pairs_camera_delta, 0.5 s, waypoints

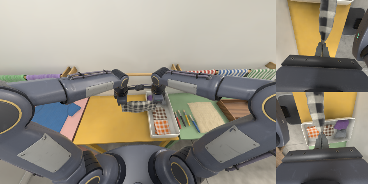R 103 61 593, 0 58 82, -4 -82 58, 2. L -86 69 587, -1 57 82, 4 82 -57, 3. Base. Head -3 49. Camera 803, 0 -66 -75

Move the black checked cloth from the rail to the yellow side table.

R: position x=-119 y=+151 z=+55 rotation rx=-12.3 ry=+0.2 rz=-0.1 grip=+1 | L: position x=-119 y=+152 z=+56 rotation rx=-12.7 ry=+0.5 rz=-0.5 grip=+1 | head pan=-0.1 tilt=+0.0
